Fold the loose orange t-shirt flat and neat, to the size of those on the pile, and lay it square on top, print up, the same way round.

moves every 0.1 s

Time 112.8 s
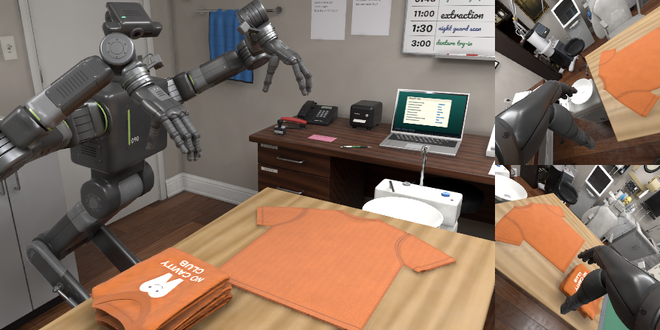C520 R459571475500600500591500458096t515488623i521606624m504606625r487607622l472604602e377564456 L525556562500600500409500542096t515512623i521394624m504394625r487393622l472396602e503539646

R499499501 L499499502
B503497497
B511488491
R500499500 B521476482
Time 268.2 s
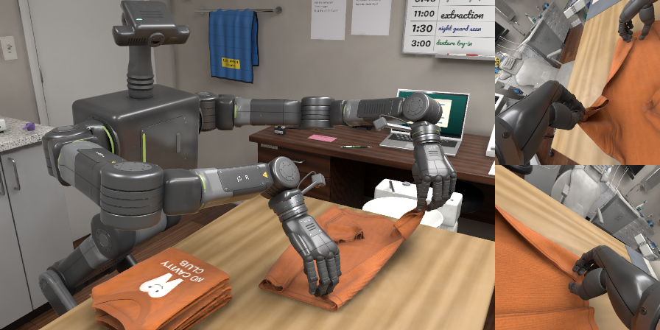C520 R533629438502600497562496421022t515528625i521565626m504565626r488566621l472568609e453569413 L597608480500600500498500600000t513459623i522452625m502452625r488453622l472451609e547572559

R499499500500501500500
hold
hold
hold
R499499500t500503500i500498500m500498500r500499500l500498500
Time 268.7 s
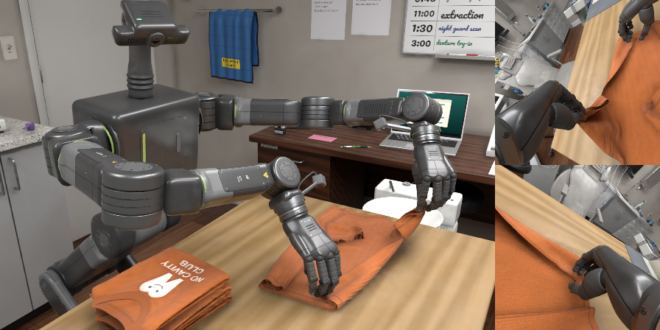C520 R533629438502600497561496421022t515528625i521565626m504565626r488566621l472568609e453569413 L597608480500600500498500600000t513459623i522452625m502452625r488453622l472451609e547572559

R500499501t500506500i500495500m500494500r500495500l500495500
Ri500494500l500495500
Rt500506500i500494500m500494500r500495500l500495500
Rt500505500i500494500m500494500r500495500l500495500
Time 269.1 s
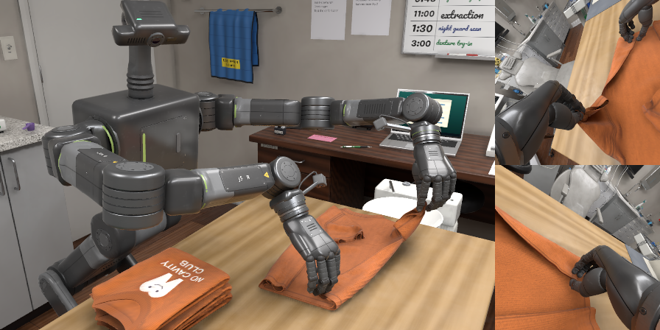C520 R534629438502600497561496421009t515535625i521559626m504559626r488561621l472562609e453569413 L597608480500600500498500600000t513459623i522452625m502452625r488453622l472451609e547572559

Rt500505500i500494500m500494500r500495500l500495500
Rt500505500i500494500m500494500r500495500l500494500
Rt500505499i500494499m500494499r500495500l500494500
Rt500506500i500493499m500494499r500495500l500494500
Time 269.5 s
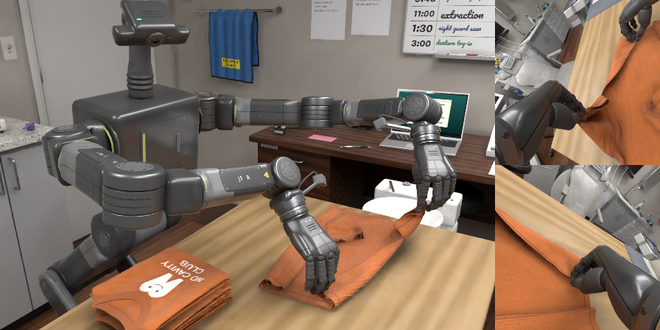C520 R534629438502600497561496421000t515538625i521554626m504552626r488554622l472554609e453569413 L597608480500600500498500600000t513459623i522452625m502452625r488453622l472451609e547572559

Rt500507499i500493498m500494499r500495500l501494500
Rt501511497m500497499r500493500l501495500
Rt503526489i498486494m501493496
Rt505538481i498480491m501489494
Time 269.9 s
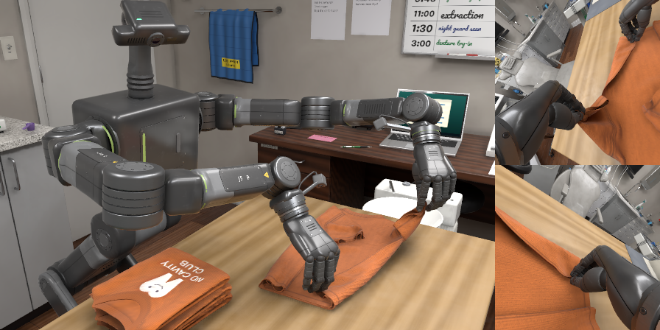C520 R534629438502600497561496421000t515540625i520553626m504551626r487547622l473549610e453569413 L597608480500600500498500600000t513459623i522452625m502452625r488453622l472451609e547572559

Rt505540478i498477489m501488493
Rt505538479
Rm502491495
Rt505530482
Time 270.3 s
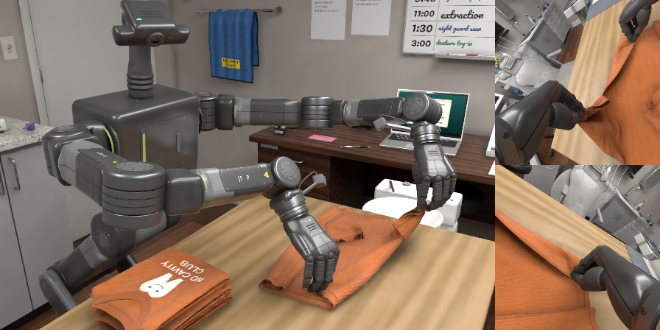C520 R534629438502600497561496421000t515549622i521553626m504550626r487547622l473549609e453569413 L597608480500600500498500600000t513459623i522452625m502452625r488453622l472451609e547572559

hold
Rm500488493
Rt504529483
hold
hold
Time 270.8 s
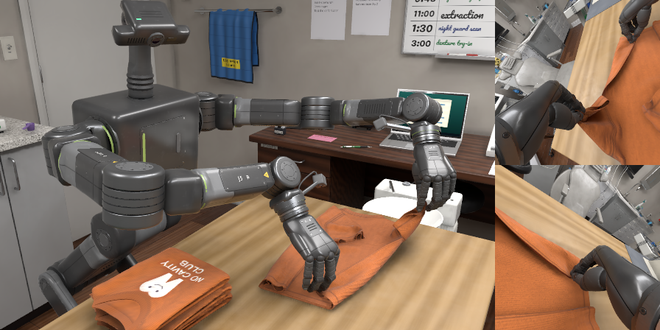C520 R534629438502600497561496421000t517549622i522554627m508551627r487547622l473549609e453569413 L597608480500600500498500600000t513459623i522452625m502452625r488453622l472451609e547572559

hold
R499498499 L496497502
R498496499500499500500 L492495505
R498495499 L490494507499500499500
R498495500500498500500 L489493508e502499516
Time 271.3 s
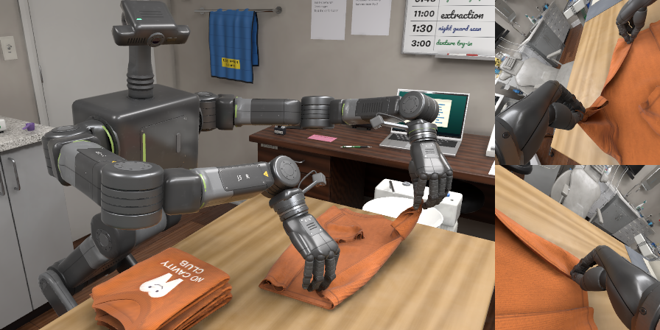C520 R534628438502600497562497421000t517549622i522554627m508551627r487547622l473549609e453569413 L595607482500600500498500600000t513459623i522452625m502452625r488453622l472451609e547573563

R499495499 L489493508499501500500e501497515
R499494499500498500500 L488493508
R498494498 L486494509499501500500
R498494498500498499500 L485495510
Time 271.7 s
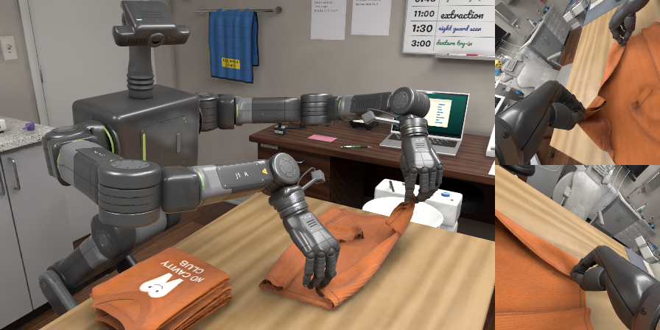C520 R533627437502600497564497423000t517549622i522554627m508551627r487547622l473549609e452568412 L591605485500600498499502600000t513459623i522452625m502452625r488453622l472451609e548572570

R497495498500498499500 L485495510499500500500
R497496498500497500500 L484496510499500500500
R497497497500497500500 L483497510498501500500
R497497497500496500500 L483499511
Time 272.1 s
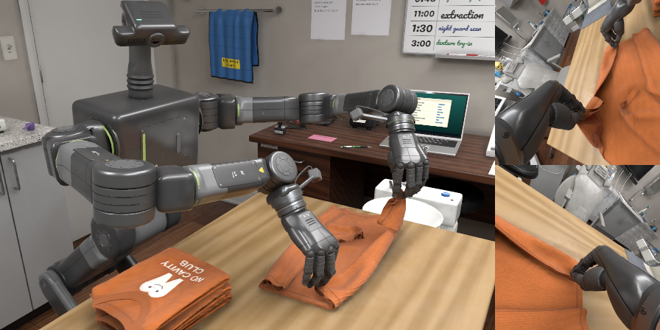C520 R533625437502600497566497425000t517549622i522554627m508551627r487547622l473549609e450567411 L585604488501600497500503600000t513459623i522452625m502452625r488453622l472451609e547573579

R496497497500496500500 L483500511498501500500
R495497497500496500500 L483501511498501500500
R494498497500495500500 L482502511497502500500
R495498497500495500500 L482503511
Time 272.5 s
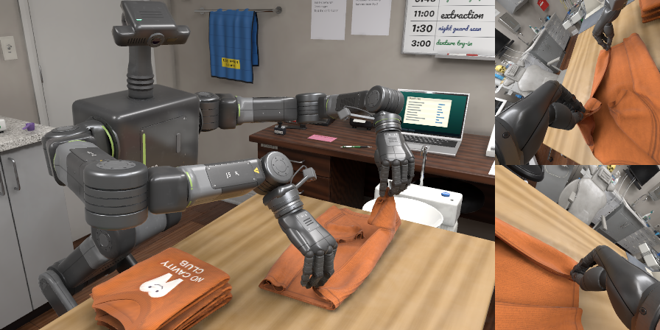C520 R532625436502600497570497429000t517549622i522554627m508551627r487547622l473549609e447567409 L579604493501600494501506600000t513459623i522452625m502452625r488453622l472451609e546575587

R495498496500496500500 L482504510498501501500e495502519
R495498497500496500500 L483504510497501501500
R496499498500496499500 L484505509497502500500
R496499498500496499500 L484506509498502500500
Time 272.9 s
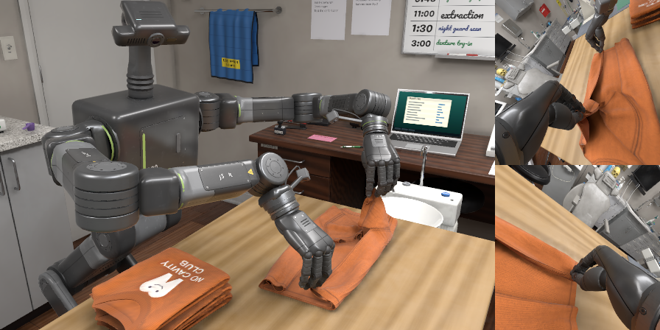C520 R530624435502600497574497433000t517549622i522554627m508551627r487547622l473549609e444567407 L572606497500600490503510599000t513459623i522452625m502452625r488453622l472451609e544577595

R496500498500497500500 L485506508498501500500
R496500499500497500500 L486507508497501500500
R497500499500497500500 L488508508497501500500
R497499499500497500500 L489508507498501501500
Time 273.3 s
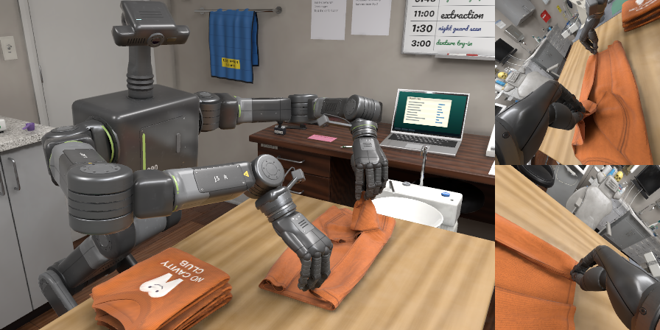C520 R529625434503600497578496437000t517549622i522554627m508551627r487547622l473549609e442567406 L567610501500599486505514599000t513459623i522452625m502452625r488453622l472451609e541579601

R497499499500497500500 L489508505498501501500
R497499499 L490507505498502500500
R498500499500498500500 L491507505498501500500
R498500499500498500500 L493506504498501500500
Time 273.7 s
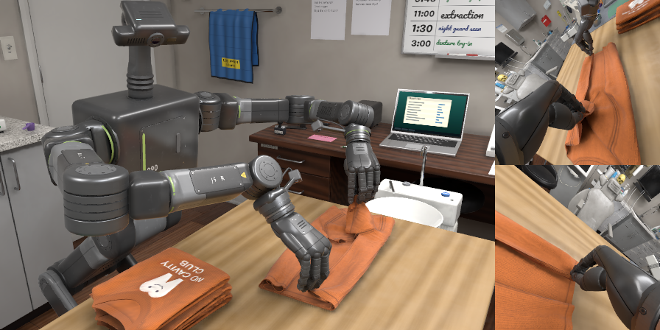C520 R528625434503600498579496439000t517549622i522554627m508551627r487547622l473549609e441568405 L563613502499599484507516598000t513459623i522452625m502452625r488453622l472451609e539580605

L495504502
hold
hold
hold
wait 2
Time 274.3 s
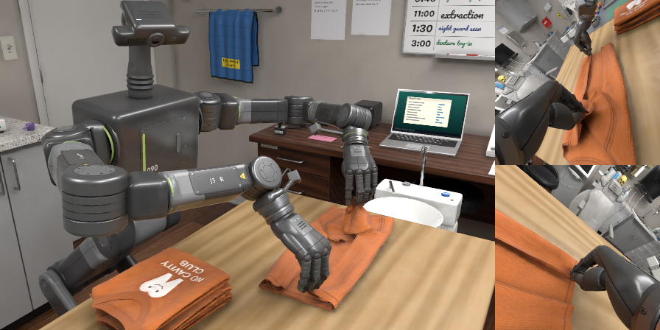C520 R528625433503600498580496441000t517549622i522554627m508551627r487547622l473549609e441568405 L562615503499598482507518598000t513459623i522452625m502452625r488453622l472451609e538581606

L500499500
hold
hold
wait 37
R499500500500499500500 L497500501
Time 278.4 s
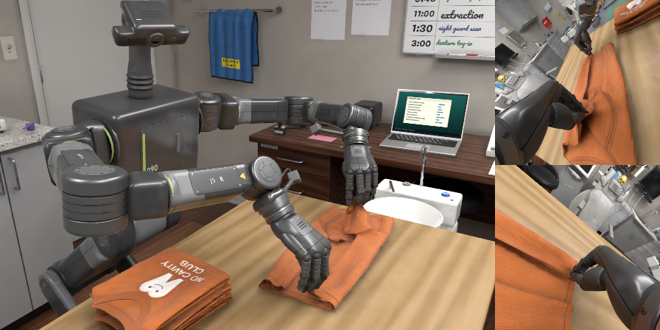C520 R528625433503600498580496441000t517549622i522554627m508551627r487547622l473549609e441568405 L562615503499598482507518598000t513459623i522452625m502452625r488453622l472451609e539581606

R499500499 L495502502499500500500
R499501498500499500500 L493503503
R499501498501499500500 L492504503498500500500
R499502498501498500500 L491505503498500500500
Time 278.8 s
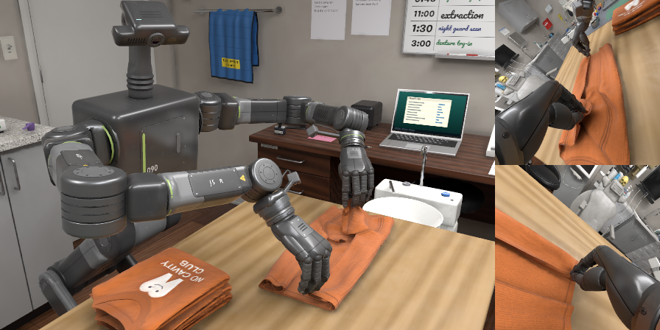C520 R529626433503600498581497442000t517549622i522554627m508551627r487547622l473549609e440568405 L560616504499598481507519598000t513459623i522452625m502452625r488453622l472451609e537581609

R499502498500498499500 L491506504498500500500
R499502499500498499500 L491506504498500500500
R499503499500498500500 L491507504497500500500
R499503499500498500500 L492507504
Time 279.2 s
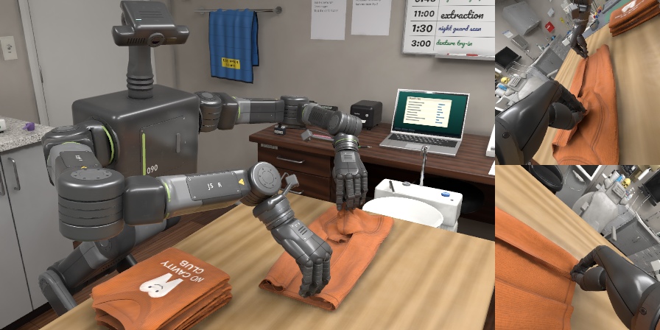C520 R529627432503600498583497444000t517549622i522554627m508551627r487547622l473549609e439569405 L557620506499597477507523597000t513459623i522452625m502452625r488453622l472451609e535582612

R499503499 L492507503498500500500
R499502499500499500500e500498500 L493507502498500500500
R499502499500498500500 L493507502
R499501500 L494506502499500501500
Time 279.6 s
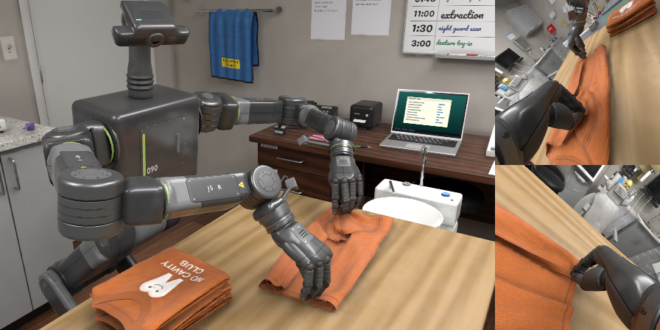C520 R529628432503600498584496446000t517549622i522554627m508551627r487547622l473549609e439569404 L555623507499597475507525597000t513459623i522452625m502452625r488453622l472451609e534583615

R499501500 L495504502499500501500
L496502501499500500500
L498500500
hold
hold
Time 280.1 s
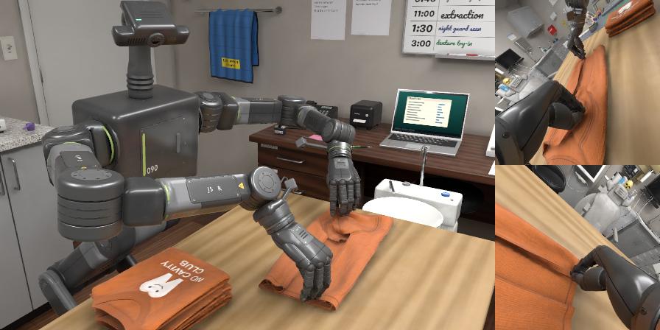C520 R529629432503600498584496446000t517549622i522554627m508551627r487547622l473549609e439569404 L554624507498597474507526596000t513459623i522452625m502452625r488453622l472451609e533583616

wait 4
L498500500
L497501500
L496502500
L495503500
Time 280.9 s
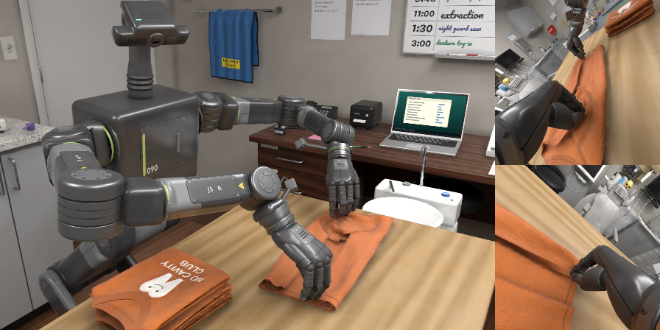C520 R529629432503600498584496446000t517549622i522554627m508551627r487547622l473549609e439569404 L553625507498597474507526596000t513459623i522452625m502452625r488453622l472451609e533583616

L495503500
L495503500
L496502499
L497502499
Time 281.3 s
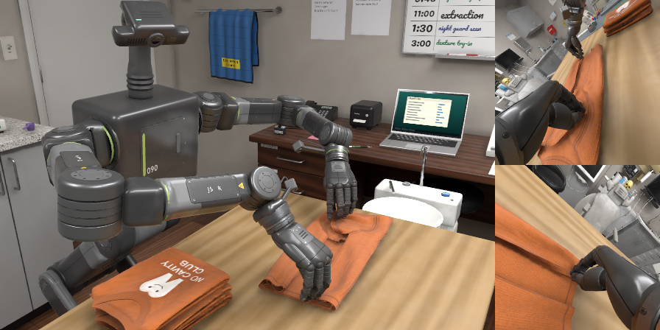C520 R529629432503600498584496446000t517549622i522554627m508551627r487547622l473549609e439569404 L552627507498597474507526596000t513459623i522452625m502452625r488453622l472451609e532584616

hold
hold
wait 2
L498498500
Rt501522487i497480491m497490493r500503500l499503500 L497498500500501501500t506473487i497515493m503507496r500497500l500497500
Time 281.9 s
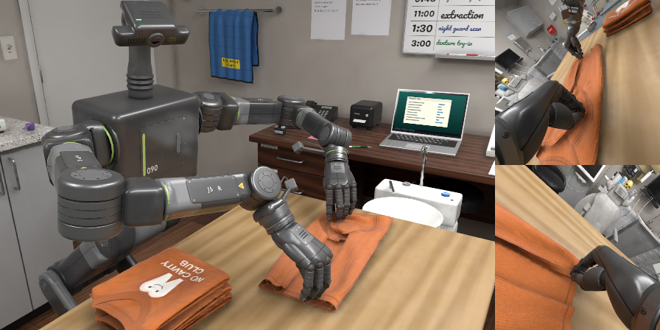C520 R529629432503600498584496446000t517549622i522554627m507551627r487547622l473549609e439569404 L551627507498597474507526596000t513459623i522452625m502452625r488453622l472451609e532584616

Rt499503497i499494497m497502497r500507500l498510501 Lt503492496i499497500m501495500r499489501l499492501
Rt498483502i499508500m498512499r499517501l499517500 Lt502510501i500486501m501484500r499479502l499481501
R499498499t500477503i499512500m500513500r500514501l500518500 L499498500t502515501i499482500r500485500l500485500
R499497499i500512501m500511501r501508499l501511499 L499497500t502518502i499483499m501485499
